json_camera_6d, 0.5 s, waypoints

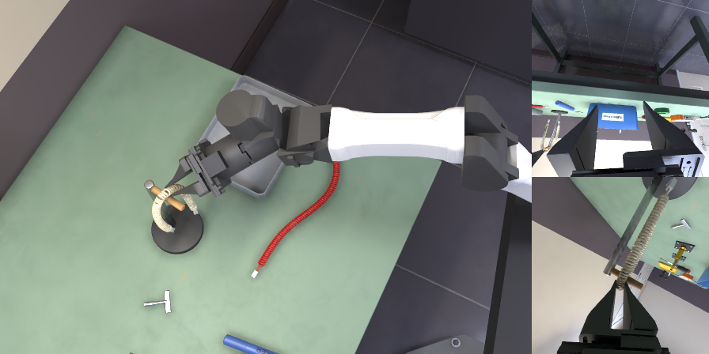R -147 18 1014, -86 48 17, 50 87 4, 12. L 154 575 946, -64 5 77, -24 94 -25, 75. Camera 1961, -4 -38 -92
{"right": {"position": [-0.147, 0.018, 1.014], "rotation": [0.130, -0.124, 0.984, 0.498, 0.866, 0.044], "gripper": 0.012}, "left": {"position": [0.154, 0.575, 0.946], "rotation": [0.735, 0.341, 0.586, -0.237, 0.939, -0.250], "gripper": 0.075}}

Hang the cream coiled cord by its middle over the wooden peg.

{"right": {"position": [-0.148, 0.015, 1.017], "rotation": [0.124, -0.128, 0.984, 0.490, 0.870, 0.051], "gripper": 0.023}, "left": {"position": [0.154, 0.575, 0.946], "rotation": [0.735, 0.342, 0.586, -0.237, 0.939, -0.250], "gripper": 0.075}}
